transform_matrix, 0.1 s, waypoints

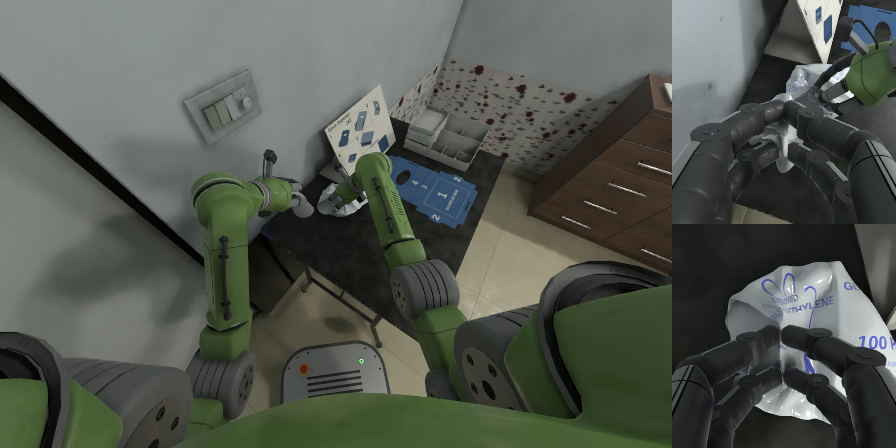R 618 -81 805, 38 30 -88, 62 -78 0, 0, tips 18 -9 147, 18 5 145, -18 7 146, -18 -9 147. L 520 60 981, 68 -33 -66, -43 -90 0, 0, tips 18 4 147, 18 -5 148, -18 -10 148, -18 8 148. Base. Head -7 56. Camera 103 -8 1425, 55 -7 -83, -12 -99 0
right matrix: 0.686 0.621 0.379 0.618 0.546 -0.784 0.295 -0.081 0.480 0.004 -0.877 0.805; gripper: 0.000; thumb: 0.018 -0.009 0.147; index: 0.018 0.005 0.145; middle: -0.018 0.007 0.146; ring: -0.018 -0.009 0.147
left matrix: 0.594 -0.433 0.678 0.520 -0.282 -0.902 -0.329 0.060 0.753 0.004 -0.658 0.981; gripper: 0.000; thumb: 0.018 0.004 0.147; index: 0.018 -0.005 0.148; middle: -0.018 -0.010 0.148; ring: -0.018 0.008 0.148
base: 0.000 0.000 0.000
head: -0.118 0.979

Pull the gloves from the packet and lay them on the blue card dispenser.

right matrix: 0.686 0.621 0.379 0.619 0.546 -0.784 0.295 -0.081 0.480 0.004 -0.877 0.806; gripper: 0.049; thumb: 0.018 -0.032 0.146; index: 0.018 0.032 0.146; middle: -0.018 0.032 0.146; ring: -0.018 -0.033 0.146
left matrix: 0.591 -0.435 0.679 0.519 -0.281 -0.900 -0.332 0.059 0.756 0.006 -0.655 0.982; thumb: 0.018 -0.020 0.131; index: 0.018 0.033 0.121; middle: -0.018 0.031 0.122; ring: -0.018 -0.031 0.122
head: -0.116 0.979
